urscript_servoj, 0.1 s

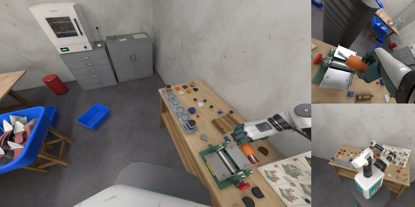R joints 11 62 107 104 -105 -78, 340 -372 224, 0 0 -100, -27 96 0, 33, tips 15 23 124, 21 71 125, 4 71 126, -12 71 121, -28 68 110. Torso joints 427. Base. Camera 69 8 727, 65 13 -75, 19 -98 -1
servoj([0.1959, 1.0837, 1.8718, 1.8214, -1.8277, -1.3649])
rq_move(166)
set_thumb([0.015, 0.023, 0.124])
set_index([0.021, 0.071, 0.125])
set_middle([0.004, 0.071, 0.126])
set_ring([-0.012, 0.071, 0.121])
set_little([-0.028, 0.068, 0.110])
set_torso([0.427])
set_base([0.000, 0.000, 0.0000])

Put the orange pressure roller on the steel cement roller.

servoj([0.1530, 1.1053, 1.8995, 1.8373, -1.8198, -1.4152])
rq_move(205)
set_thumb([0.016, 0.058, 0.111])
set_index([0.020, 0.050, 0.119])
set_middle([0.004, 0.060, 0.122])
set_ring([-0.012, 0.067, 0.120])
set_little([-0.027, 0.068, 0.110])
set_base([0.000, 0.000, 0.0002])
